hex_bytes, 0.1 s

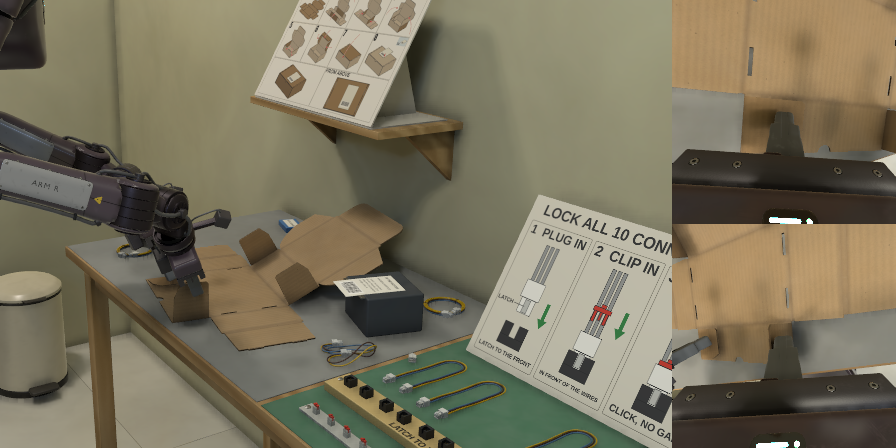R -239 580 1430, 16 87 47, 38 38 -84, 0. L -320 627 1616, 43 90 -9, 40 -28 -88, 0. Base. Camera 1452, 1 30 95, 100 -3 0

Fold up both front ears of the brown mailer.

7DC77D8577AD7F77E3FFF800800800800800800FFB800800800
